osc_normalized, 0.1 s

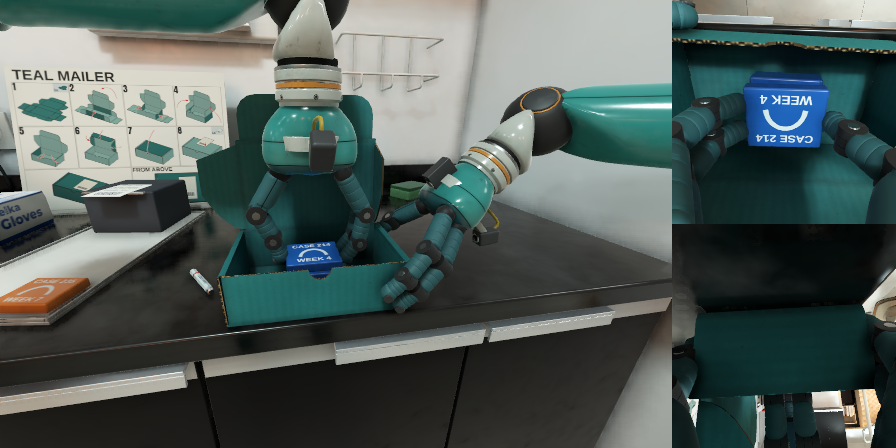R 486 -76 27, -9 73 -67, -99 -12 0, 112, tips 0 -66 147, 12 60 149, -12 65 148. L 477 4 53, 5 0 -100, -10 100 0, 55, tips 0 37 145, 12 -35 147, -12 -35 146. Base. Head -3 20. Camera 201 -5 183, 94 -5 -34, -6 -100 0

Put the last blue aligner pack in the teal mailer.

[0.000, 0.000, 0.000, 0.000, 0.000, 0.000, -0.54, 0.000, 0.000, 0.000, 0.000, 0.000, 0.000, 0.000, 0.000, 0.000, 0.000, 0.000, 0.000, 0.000, 0.000, 0.000, 0.07, 0.000, 0.009, 0.001, 0.000, -0.008, 0.001, 0.000, -0.008, 0.001, 0.000, 0.000, 0.000, 0.000, 0.000]
